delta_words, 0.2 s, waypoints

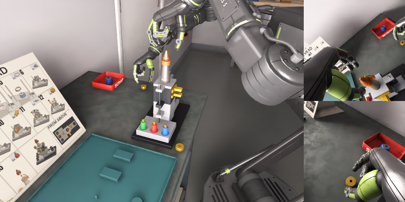R -32 464 915, 7 88 -47, -99 0 -15, 23, tips 15 20 124, 15 73 125, 6 43 74, -10 40 66, -21 39 59. L 47 213 663, -2 100 1, 92 3 -39, 45, tips 15 -17 125, 24 -76 125, 6 -77 125, -10 -41 66, -21 -39 59. Base. Camera 507, 1 53 85, 100 -1 0

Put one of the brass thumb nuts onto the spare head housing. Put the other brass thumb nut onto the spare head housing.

R right 0 open 1t500500500i500500500m500501500r500500500l500501500 L down 1 open 1t500503501i499495501m500505499l499500500 B500500500
